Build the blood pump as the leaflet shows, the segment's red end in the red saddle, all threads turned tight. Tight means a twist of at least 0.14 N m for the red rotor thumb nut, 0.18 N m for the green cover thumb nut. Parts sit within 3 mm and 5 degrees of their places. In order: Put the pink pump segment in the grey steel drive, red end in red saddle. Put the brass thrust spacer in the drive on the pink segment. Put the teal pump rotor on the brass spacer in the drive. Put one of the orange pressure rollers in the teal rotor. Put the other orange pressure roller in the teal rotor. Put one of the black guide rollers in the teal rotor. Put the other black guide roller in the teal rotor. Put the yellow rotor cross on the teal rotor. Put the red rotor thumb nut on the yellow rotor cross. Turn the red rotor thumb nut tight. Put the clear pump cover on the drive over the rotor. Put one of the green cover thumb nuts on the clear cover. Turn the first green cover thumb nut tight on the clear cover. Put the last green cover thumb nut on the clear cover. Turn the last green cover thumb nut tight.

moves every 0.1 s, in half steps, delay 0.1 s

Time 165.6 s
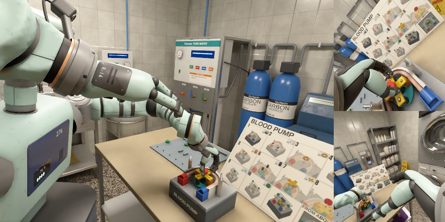C517 R494521328522556580596504471081t513490603i518589604m503590605e437532239 L540597401500600500418500443037t516488605i520438605m506438605e489556456

L455498512
L476500469
L512498440e525506442
L536496453
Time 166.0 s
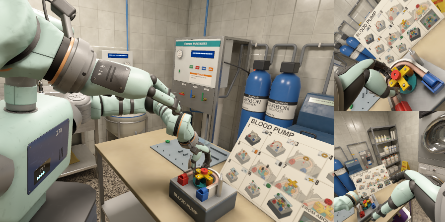C517 R494521329522556580596503471081t513490603i518589604m503590605e438532239 L536597398500600500418500443035t513483604i520435605m505437606e490555454

L537496491i500504500
L516496532i500501500
L484496563
L462496551
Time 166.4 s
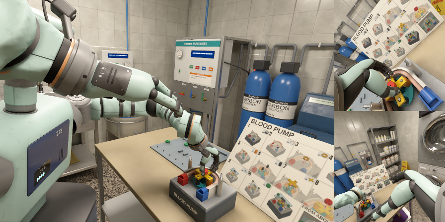C517 R494521328522556580596504471081t513490603i518589604m503590605e437532239 L539597401500600500418500443036t516487605i520438605m506438605e489556457

L455498512
L476500469
L514498440e525508442
L532496449
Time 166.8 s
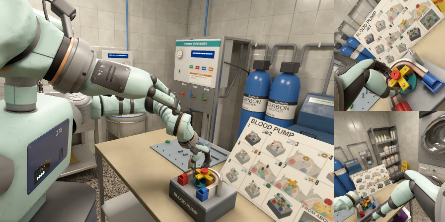C517 R494521329522556580596503471081t513490603i518589604m503590605e438532239 L536597398500600500418500443035t513483604i520435605m505437606e490555454

L524498487i500503500
L508496515
L490496528
L485498522
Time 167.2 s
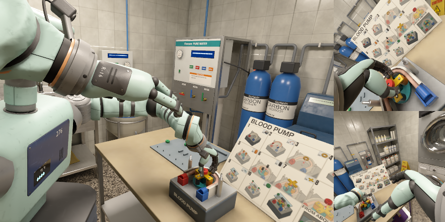C517 R494521328522556580596504471081t513490603i518589604m503590605e437532239 L539597398500600500418500443033t513483604i520438605m506438605e490556454

L491498511
hold
hold
Lt500495500i500505500m500505500
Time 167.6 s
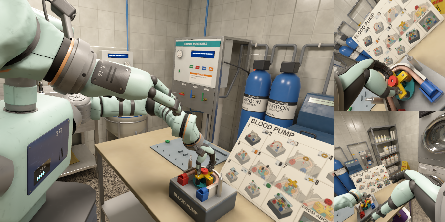C517 R494521328522556580596504471081t513490603i518589604m503590605e437532239 L538597399500600500418500443032t513483604i520438605m506438605e489556455

hold
Li500505500m500505500
Lt500496500i500505500m500505500
Lt500496500i500505500m500505500
